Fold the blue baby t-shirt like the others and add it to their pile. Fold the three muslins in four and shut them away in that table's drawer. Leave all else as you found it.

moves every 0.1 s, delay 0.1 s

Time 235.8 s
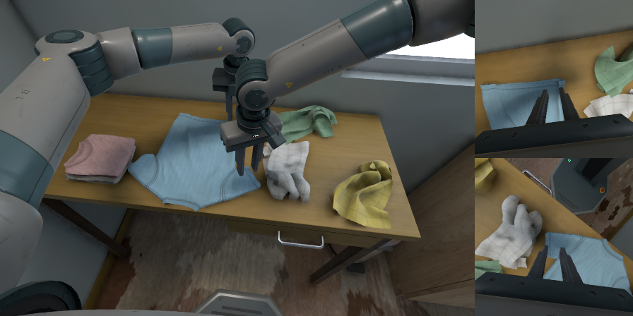C553 R498632337498600500407498463030e573522327 L491636389499600499599501488029e418560347 E507553

R501521499500496499500e493514505 L500508499
R501517499 L500505499
hold
hold
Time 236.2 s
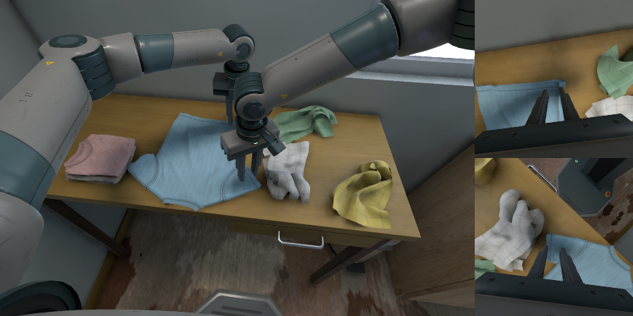C553 R499638337500600500409500458030e571525329 L491639388499600499599501488029e418561346 E507553

hold
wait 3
R499499499
L499499499
hold
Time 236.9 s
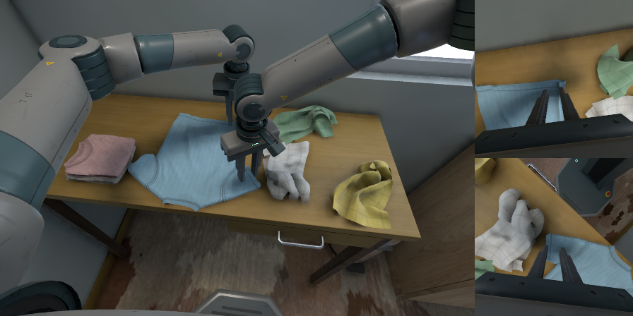C553 R499638337500600500409500458030e570526329 L491639388499600499599501488029e418562347 E507553

hold
hold
hold
R500501499 L507499497
R500503498 L513499496
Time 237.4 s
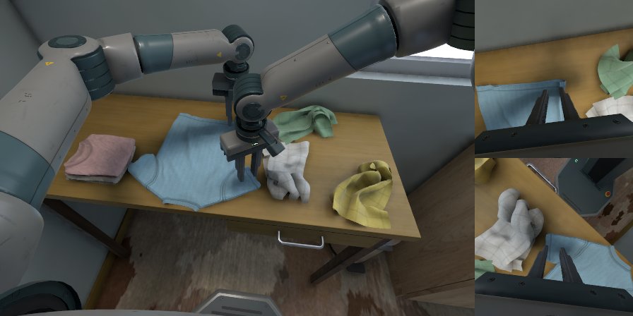C553 R498638337500600500409500458030e570526329 L490639388499600499599501488029e417562346 E507553

L513499496
hold
hold
hold
